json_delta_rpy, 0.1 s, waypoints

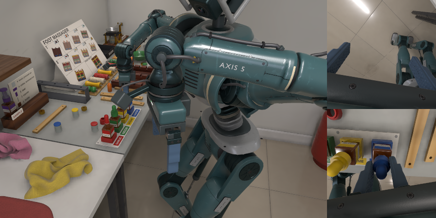R 295 -320 99, 0 0 -100, -21 -98 0, 29. L 305 396 373, 0 0 -100, 0 -100 0, 110. Base. Camera 423 839 753, -21 -82 -53, -97 25 1

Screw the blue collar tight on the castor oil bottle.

{"right": {"position": {"x": 0.1, "y": -0.2, "z": -0.4}, "rotation": {"roll": 0.0, "pitch": 0.0, "yaw": -25.6}, "grip": 0.22}, "base": {"forward": 0.1, "left": 0.1, "turn_left": 0.0}}
